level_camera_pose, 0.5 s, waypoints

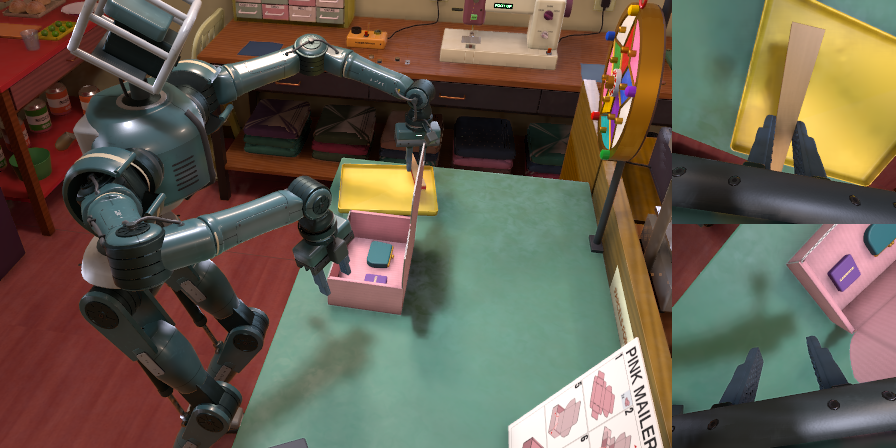R -7 826 928, 21 97 10, 65 -21 73, 50. L 205 914 1475, 0 100 1, -100 0 -6, 20. Base. Camera 1848, 0 60 80, 100 1 0
R498707482521597510565479573050 L551728619500600501400500494020 B500500500

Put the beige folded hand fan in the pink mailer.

L538719597500600501400500503018
